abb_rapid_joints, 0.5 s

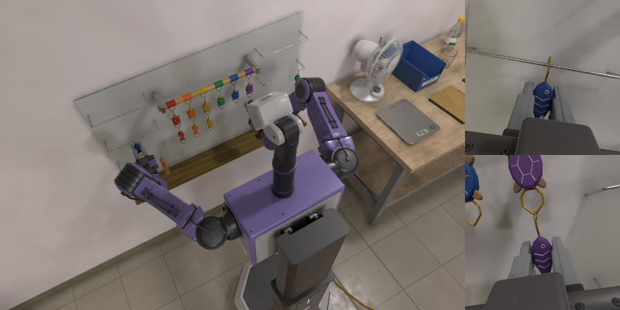R joints 113 14 17 107 -49 118 -60, 624 -199 299, 97 -1 26, -1 -100 0, 25. L joints 120 30 4 103 -60 101 -41, 648 343 319, 97 -2 26, -2 -100 0, 23. Torso joints 787. Base. Camera -372 308 1445, 55 -21 -81, -47 -88 -9
T_ROB_R: MoveAbsJ [113.2,13.6,16.9,107.4,-49.3,117.6,-59.9], vmax, fine, tool0;
T_ROB_R: g_MoveTo 25.2;
T_ROB_L: MoveAbsJ [120.0,29.7,3.9,102.6,-59.9,101.2,-40.7], vmax, fine, tool0;
T_ROB_L: g_MoveTo 23.2;
Set_torso [787.1];
Set_base [0.0,0.0,0.0];

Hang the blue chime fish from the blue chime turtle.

T_ROB_R: MoveAbsJ [114.4,12.5,15.6,111.3,-51.3,122.8,-61.9], vmax, fine, tool0;
T_ROB_R: g_MoveTo 52.2;
T_ROB_L: MoveAbsJ [125.5,31.7,1.3,116.3,-66.2,111.6,-50.8], vmax, fine, tool0;
T_ROB_L: g_MoveTo 18.8;
